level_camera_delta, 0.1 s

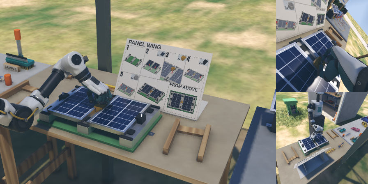R -147 737 1269, 0 100 0, 98 0 -18, 7, tips 18 31 106, 19 62 108, 7 44 63, -9 41 57, -22 42 51. Base. Camera 811, 1 47 88, 100 -2 0

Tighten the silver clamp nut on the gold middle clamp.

R500500500500459500502t500500499i500503500m500500503r500499502l500499501 B500500500
